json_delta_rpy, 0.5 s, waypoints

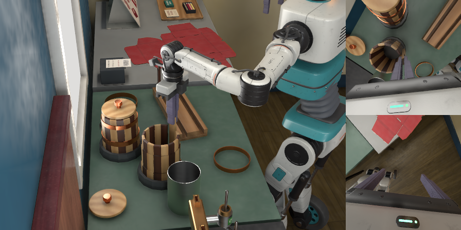R 381 -318 321, 0 0 -100, 0 -100 0, 128. L 292 534 199, 0 0 -100, 11 -99 0, 7. Base. Camera -516 1555 1130, 51 -64 -57, -78 -62 0

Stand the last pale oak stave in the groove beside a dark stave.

{"right": {"position": {"x": -0.9, "y": 0.1, "z": 0.5}}, "left": {"position": {"x": 1.3, "y": 11.2, "z": -22.0}, "rotation": {"roll": -0.1, "pitch": -0.1, "yaw": -0.1}, "grip": 0.00}, "base": {"forward": -0.5, "left": 0.0, "turn_left": 0.0}}
